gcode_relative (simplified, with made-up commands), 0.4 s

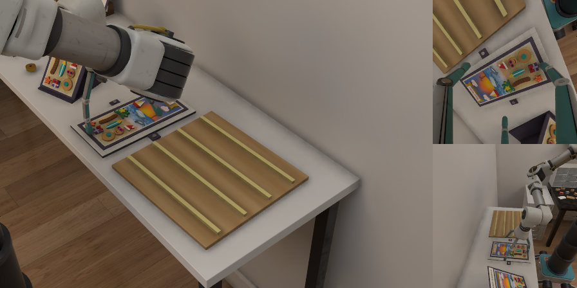R 435 168 46, 23 1 -97, -54 83 -12, 175, tips 0 -96 200, 83 48 200, -83 48 200. Base. Camera -70 -912 925, 45 62 -65, 81 -59 0

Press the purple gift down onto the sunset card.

G91 G1 X3.4 Y0.3 Z-0.6
